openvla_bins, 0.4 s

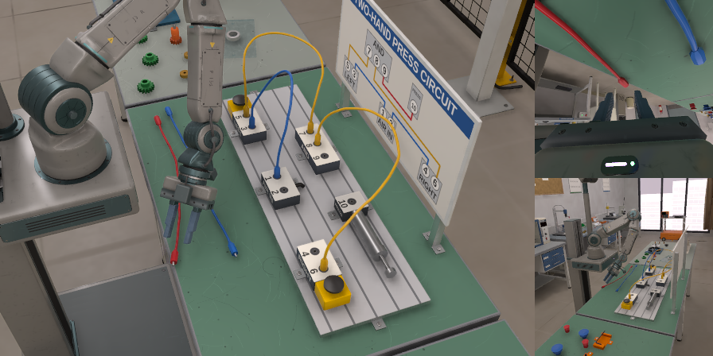R -196 126 1377, -26 97 5, 94 26 -24, 38. Camera 1928, 0 -70 -72

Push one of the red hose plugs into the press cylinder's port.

122 139 121 114 118 122 87
